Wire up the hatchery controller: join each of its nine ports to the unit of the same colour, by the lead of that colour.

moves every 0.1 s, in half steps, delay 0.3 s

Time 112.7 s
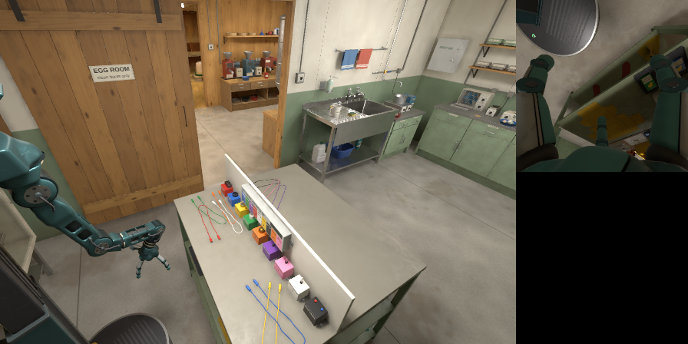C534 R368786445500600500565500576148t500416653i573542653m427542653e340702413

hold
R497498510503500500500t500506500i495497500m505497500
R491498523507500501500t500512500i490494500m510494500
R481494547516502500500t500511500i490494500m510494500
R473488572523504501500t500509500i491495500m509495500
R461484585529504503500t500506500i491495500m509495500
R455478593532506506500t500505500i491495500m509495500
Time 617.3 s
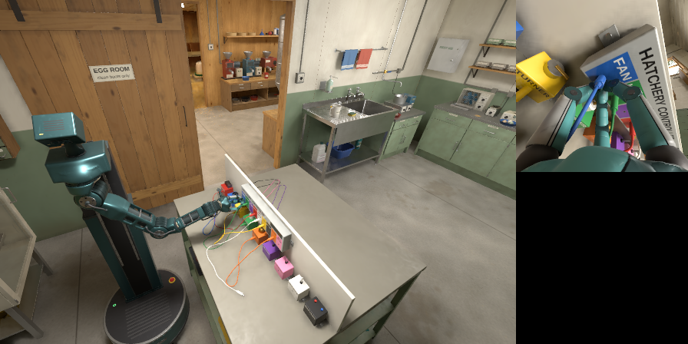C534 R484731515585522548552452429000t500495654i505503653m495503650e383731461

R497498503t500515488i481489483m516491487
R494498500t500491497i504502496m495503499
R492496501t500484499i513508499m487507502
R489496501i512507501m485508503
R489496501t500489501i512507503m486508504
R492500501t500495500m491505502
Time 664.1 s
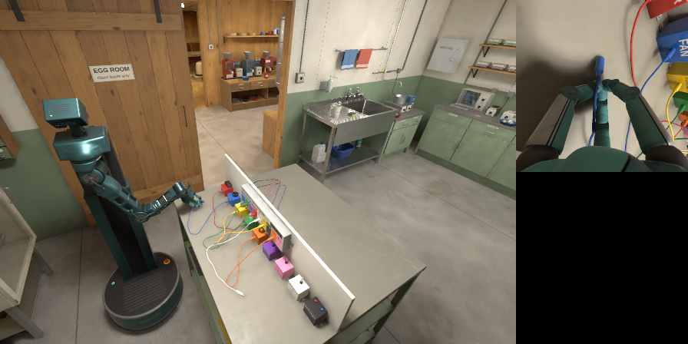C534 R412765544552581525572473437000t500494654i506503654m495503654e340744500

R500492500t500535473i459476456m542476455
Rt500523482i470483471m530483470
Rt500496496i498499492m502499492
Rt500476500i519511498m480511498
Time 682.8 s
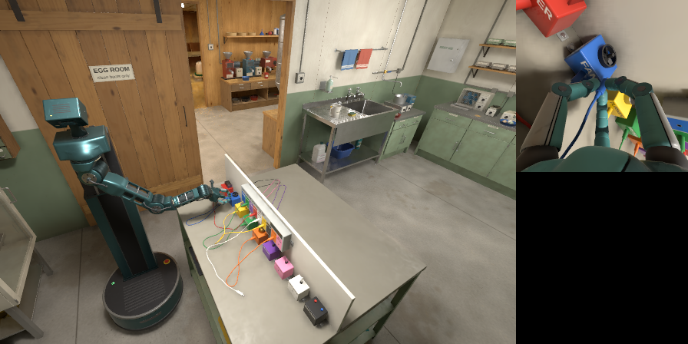C534 R458750544572557539567459438009t500487651i512507651m490506651e366727499

Ri490493494m511493493
Rm511493493
Rm511493493
Rm511493493
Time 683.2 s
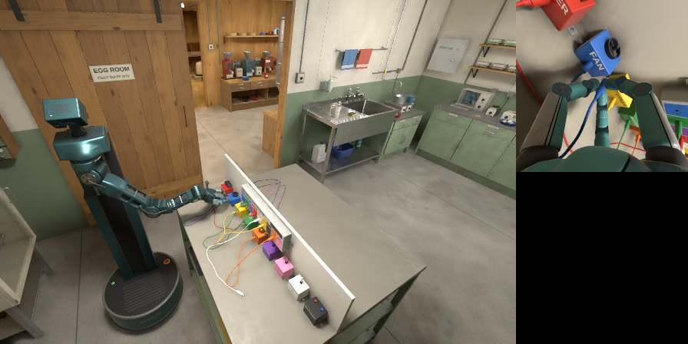C534 R453750540572557539567459438009t500487651i512507651m490506651e361731497

Ri490493494m511493493
R494494498t500516491i483489489m518489487
R488484492t500522487i476485483m525485481
R482472484501500498500i476485482m525484480
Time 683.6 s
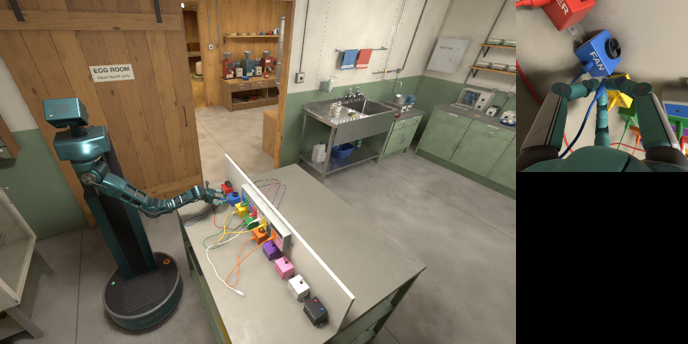C534 R453750541572558539567459438009t500487651i512507651m490506651e362731497

R481460473503500497500t500522487i476485482m525484480
R495452459504500493500i477485482m525484480
R520446446506500490500i477485482m525484480
R542444438509498484500i477485482m525484480
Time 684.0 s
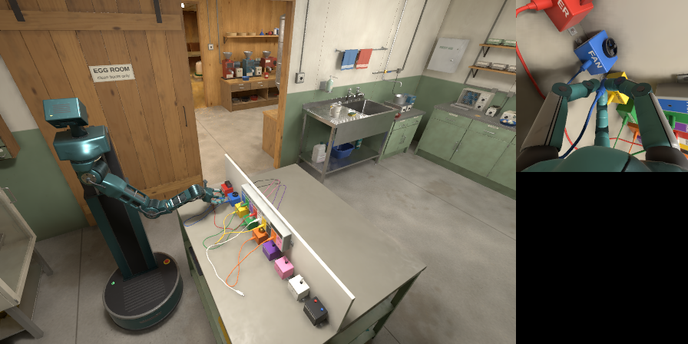C534 R450744537572556540567459438007t500488651i511506650m491505651e360732496

R557444430510500482500i477485482m525484480
R563444430510500482500i477485482m525484480
R563448430510500482500i477485482m525484480
R556462440508500481500i477485482m525484480
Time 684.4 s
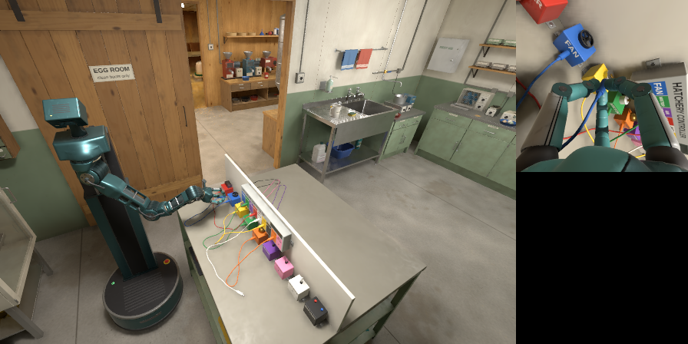C534 R457733525577546543562456436007t500488651i511507650m491505651e365729489

R547482454507502485500i477485482m525484480
R538506474505502491500t500522486i477485482m525484480
R528526492i477485482m525484480
R520532504i477484482m525484480
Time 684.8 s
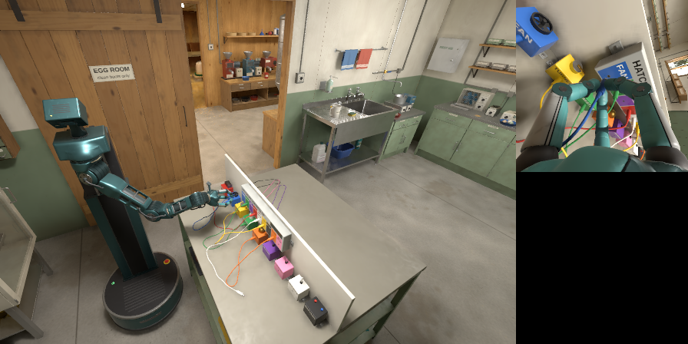C534 R468724514582535546557453433007t500488651i511507650m491505651e370723482

R512526508i477484482m525484480
R508514506i477484482m525484480
R503506503i477484482m525484480
Ri477484482m525484480
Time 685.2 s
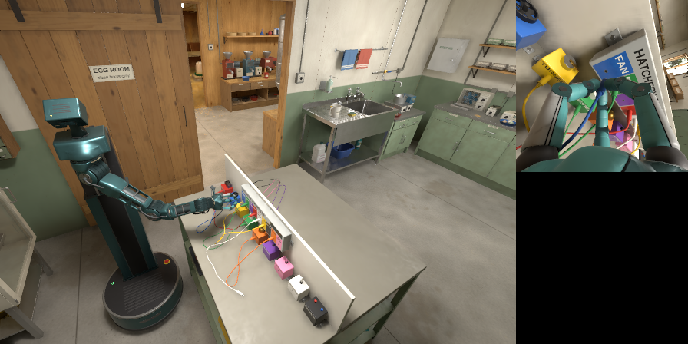C534 R474730512583532546556453432007t500488651i511507650m491505651e373720481

Ri477484482m524484480
Ri477484482m524484480
Ri477484482m524484480
Ri477484483m524484481
Ri477484483m524484481
Ri477484483m524484481
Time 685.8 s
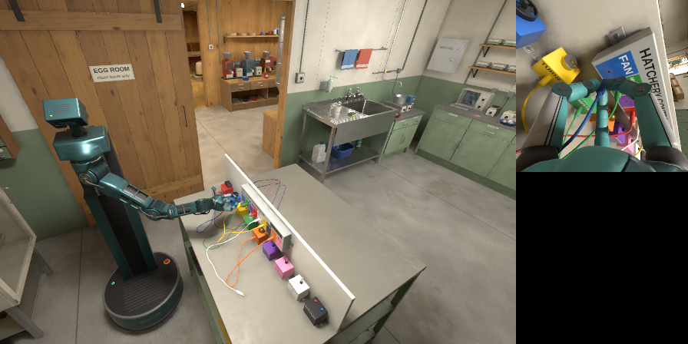C534 R475730513583532546556453432007t500488651i511506651m491505651e373720481

R502500501i477484482m524483480
R507498504499498502500i477484482m524483481
R513498506i477484482m524483481
R516498509497500503500i477484482m524483481
R518500510497500503500i477484482m524483481
R516498509i477484482m524483481
R512500508500500503500i477484482m524483481
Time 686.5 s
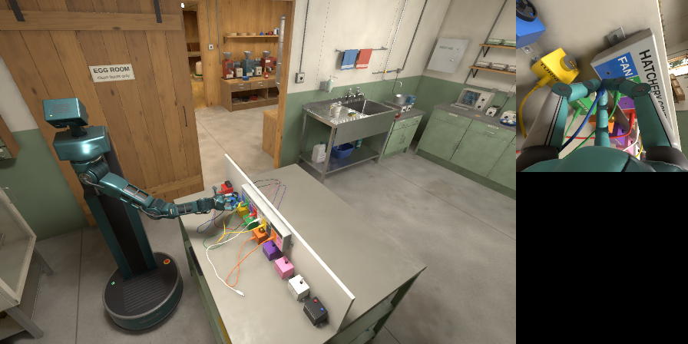C534 R477730513582533546557453433007t500488651i511506651m491505651e375717482

R510498506i477484482m524483481
R509500505i477484482m524483481
R509500505t500523485i476483480m526482479
R509500505t500526482i472481476m529480474
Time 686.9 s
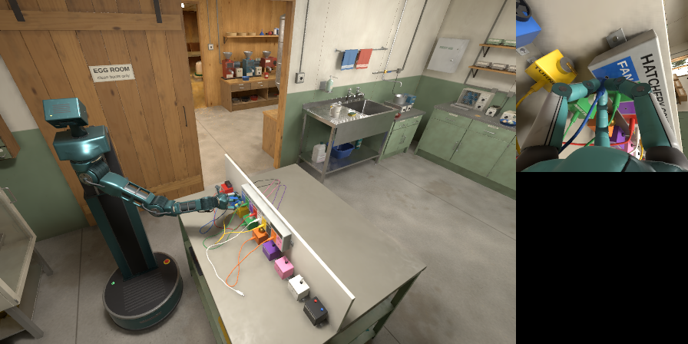C534 R480730515582535546558453433007t500488651i511506650m491505651e378713482

Rt500529480i469479472m532479470
Rt500530479i468479470m533478468
Ri468479470m533478468
Rt500529479i468479470m533478468
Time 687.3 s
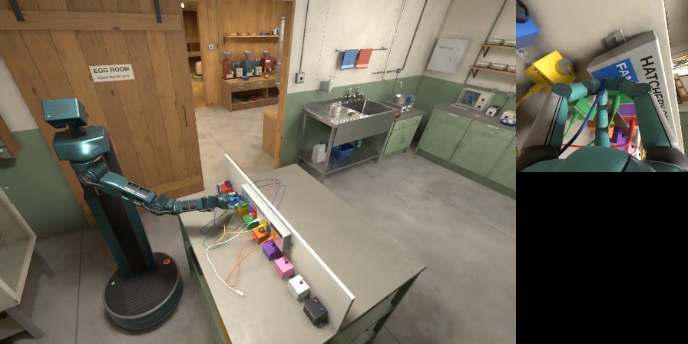C534 R481730516582535546558454433007t500488651i511506650m491505651e379711483

R507502504i468479470m533478469
R512502505i468479470m533478469
R513502506i468479470m533478468
Ri468479470m533478468
Ri468479470m533478468
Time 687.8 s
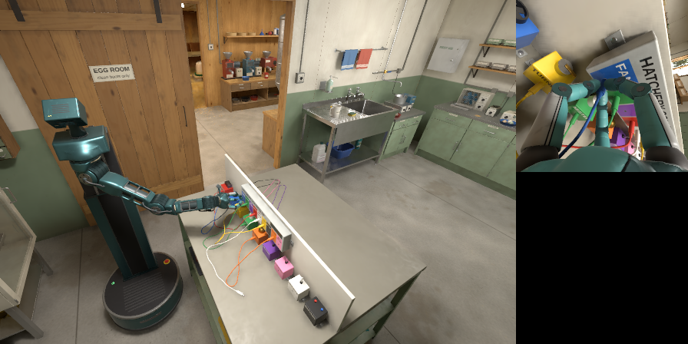C534 R481730516581535546558454433006t500489650i511506650m491505651e379711483

Ri468479470m533478468
Ri468479470m533478468
Ri468478470m533478468
Ri468478470m533478469
Ri468478470m533478469
Ri468478470m533478469
R510502506500500497500i468478470m533478469
R513504506502500494500i468478470m533478469
R516504509504502493500i468478470m533478469
R518504510504502493500i468478470m533478469
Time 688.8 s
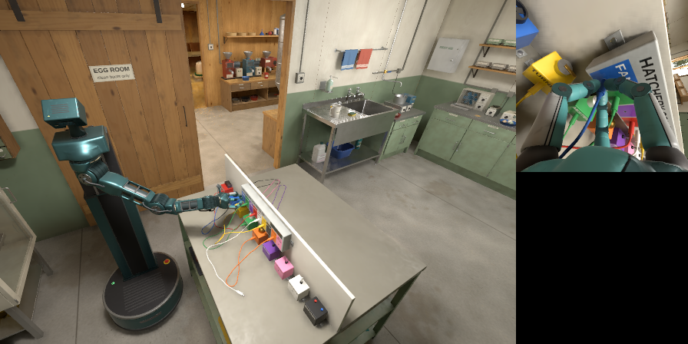C534 R481730516581535546558454433006t500489650i511506650m491505651e379711483

R519502511502500494500i468478470m533478469
R518502510502500494500t500528480i466481469m535480467
R522502511502502494500
R525502514502502494500
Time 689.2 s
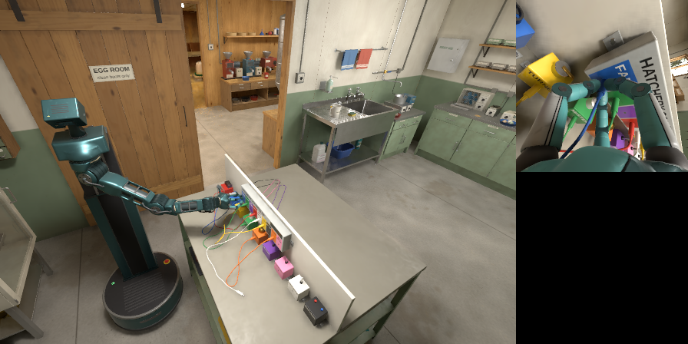C534 R482730516583530547556453432006t500489650i511506650m491505650e379711483

R527502515502502494500
hold
R525500514
hold
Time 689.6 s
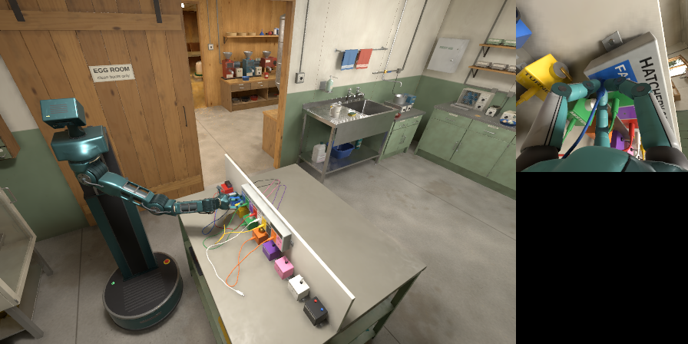C534 R482730517584527547554452431006t500489650i511506650m491505650e379712483

hold
hold
R516500509
R509500505
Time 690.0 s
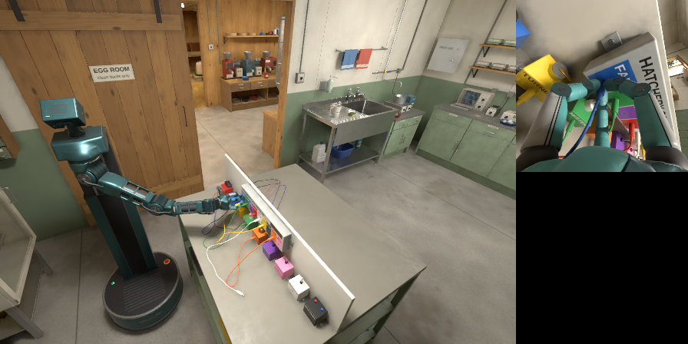C534 R482730517585526547553452430006t500489650i511506649m491505650e379712483

R505500504
R503500503t500528481i467481471m534480469
R502500501t500520487i474485480m526485479
Rt500505497i491495495m508496495
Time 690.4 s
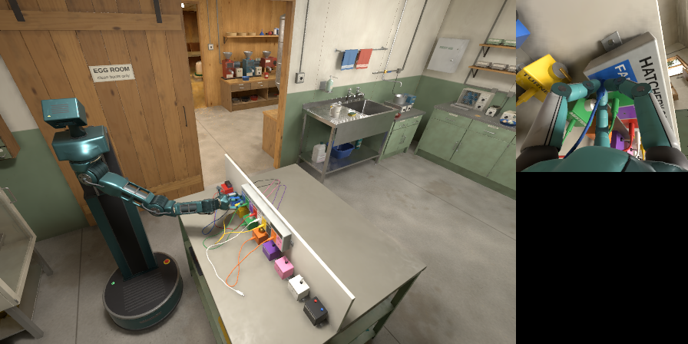C534 R482730516585526547553452430006t500489650i511506650m491505650e377714483

R502500504t500493502i505503502m493504502
Rt500491502i507504502m491505502
Rt500491502i508504502m491505502
Rt500496501
Ri504502502m498501501
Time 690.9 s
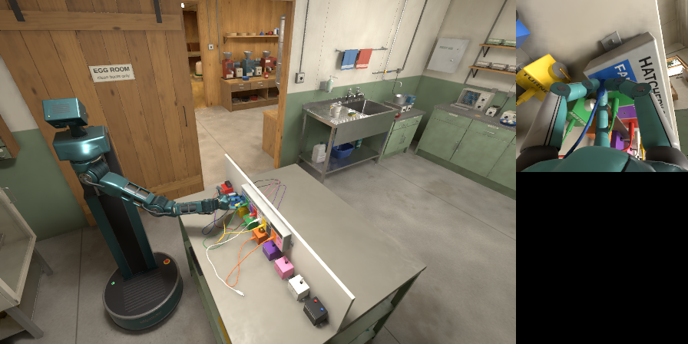C534 R482730517585525546553451430012t500485651i513507651m488507651e377714483

Rt500501500
Ri503502502
hold
Ri504502502m501500500
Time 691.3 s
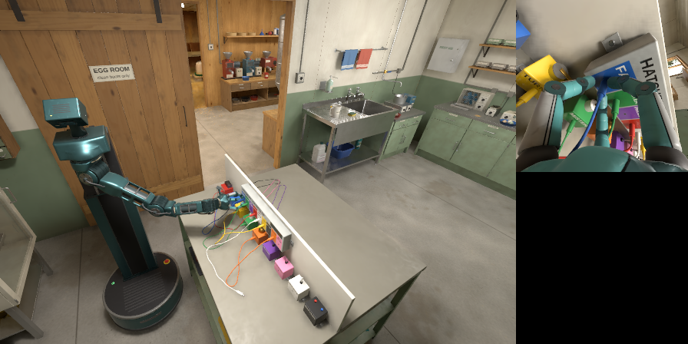C534 R482730517585525547553451430025t500479652i516509651m481511653e377714483

hold
R501498498t500498500i506503502m499501499
R495494496i506504502
R487488491i507504502
R475480486
R463470479i499499499
R454464474i497498499
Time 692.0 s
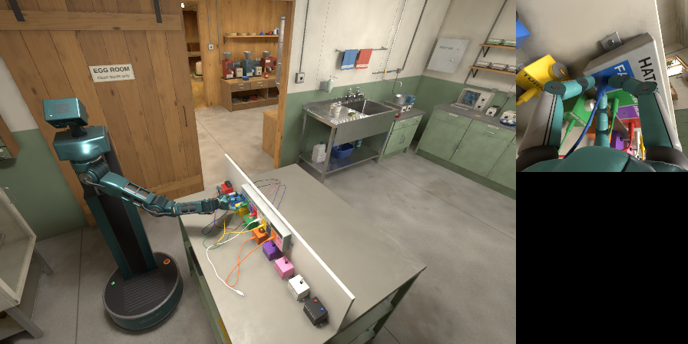C534 R482730516585525546553451430027t500478652i519511653m482511652e377715483

R453456468501502498500
R467444461503508497500
R481432455502514494500
R493422447504520493500
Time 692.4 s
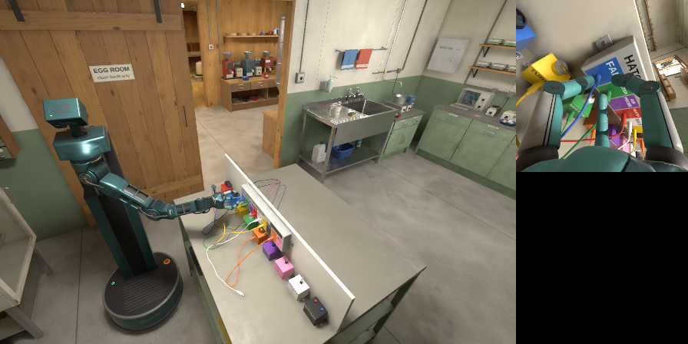C534 R473723511585525546552451430029t500477652i521512653m481511652e371722480

R502414442502526491500
R509408440503528490500
R509408440503528490500
R511408438503528490500
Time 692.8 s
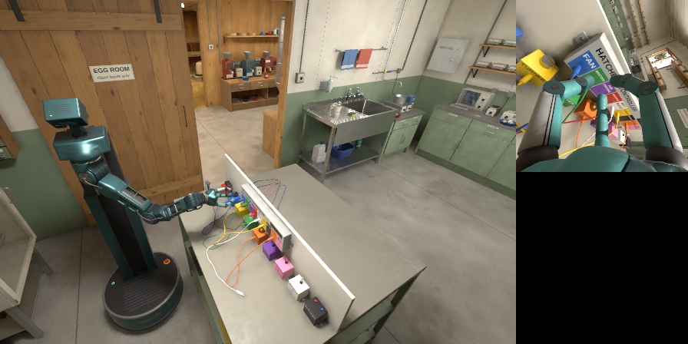C534 R470708501591521536542451423029t500477652i520512653m481511652e370722476

R511408438503528490500
R511408438503528490500
R509408440503530490500
R511408438503530490500
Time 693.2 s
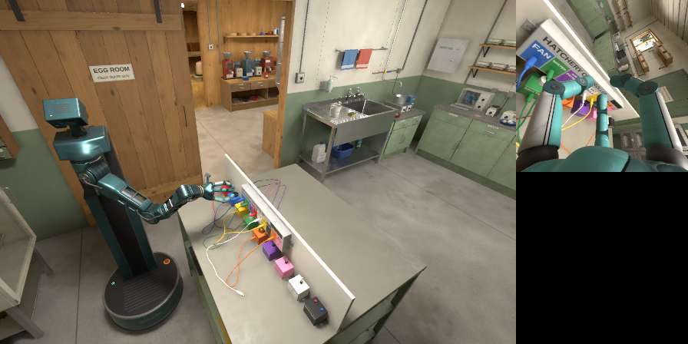C534 R473688487598514517521451416029t500477652i520512653m481511652e374716473

R511408441503528490500
R512408439503528490500
R511406438503528490500
R511408438503530490500
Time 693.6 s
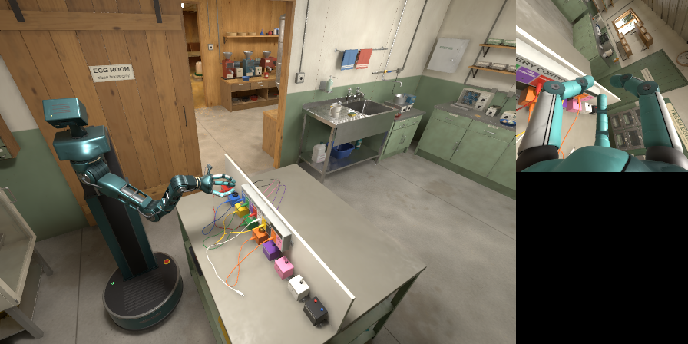C534 R475669473600507496500452412029t500477652i520512653m481511652e379707470

R511408438503530490500
R511408441503528490500
R509408440503528490500
R511410438502528491500
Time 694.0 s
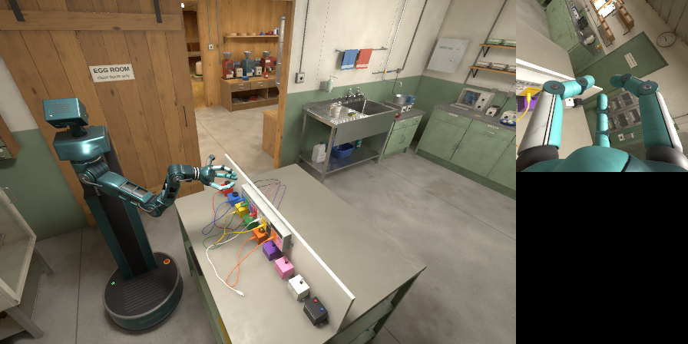C534 R478649460597500475478455413029t500477652i520512653m481511652e384695467

R511412441502528491500
R509424450502524491500
R507442464502518494500
R504468480503510497500
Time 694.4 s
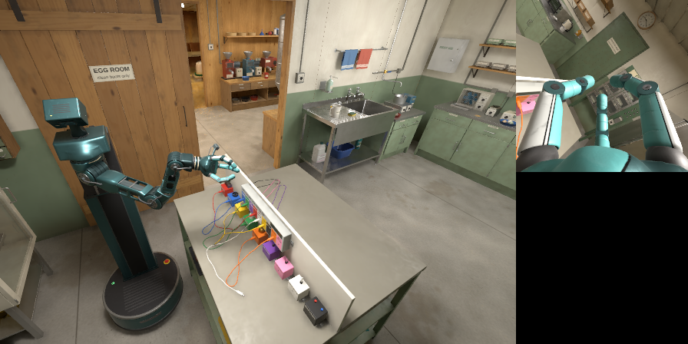C534 R480631448591495459460459418029t500477652i520512653m481511652e387684466

R501488493501504498500
hold
hold
B499500500
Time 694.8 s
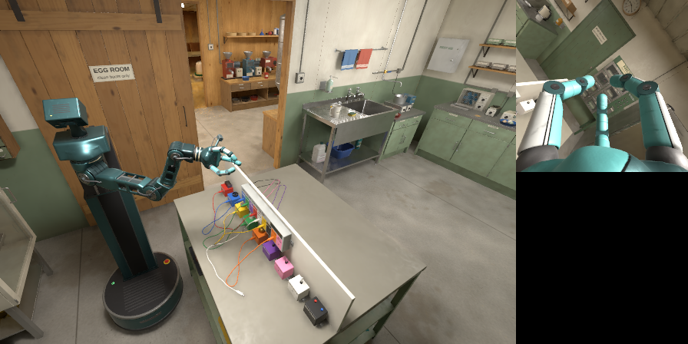C534 R481619439584492446448463423029t500477652i520512653m481511652e389672466

B491500501
R499500502 B476500502
B460500504
B451500505
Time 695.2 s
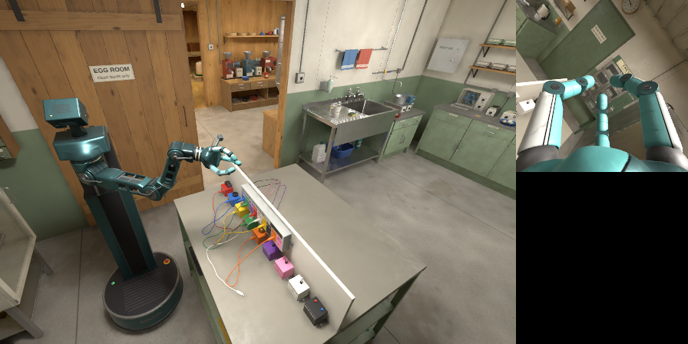C534 R481619439584492446448463423029t500477652i520512653m481511652e388672467

B449500505
B455500504
B468500503
B486500502
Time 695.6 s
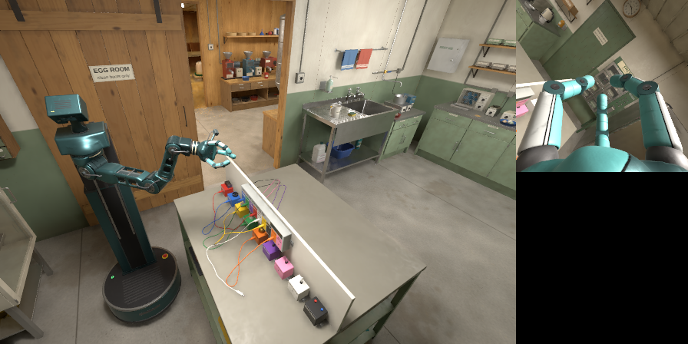C534 R472618460585492447448462423029t500477652i520512653m481511652e379672484

B496500498
B498500491
B493500483
B489500476
